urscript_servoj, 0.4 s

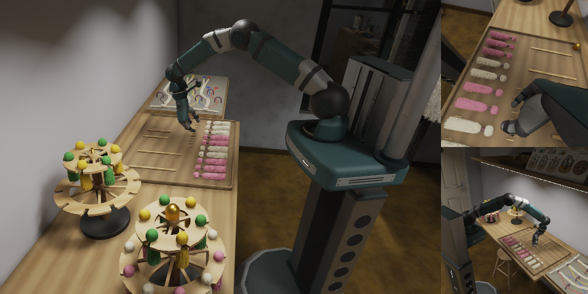R joints 45 59 69 69 -91, 411 -398 76, -58 -27 -77, 43 70 -57, 20, tips 15 22 125, 15 72 126, 6 44 74. Torso joints 708. Base. Camera 568 741 658, -20 -83 -51, -98 20 6
servoj([0.7836, 1.0256, 1.2105, 1.2028, -1.5855])
rq_move(201)
set_thumb([0.015, 0.022, 0.125])
set_index([0.015, 0.072, 0.126])
set_middle([0.006, 0.044, 0.074])
set_torso([0.708])
set_base([0.000, 0.000, 0.0000])

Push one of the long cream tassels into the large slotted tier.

servoj([0.8841, 1.1939, 0.9752, 1.6224, -2.0404])
rq_move(202)
set_middle([0.006, 0.043, 0.074])
set_base([0.000, 0.000, 0.0005])
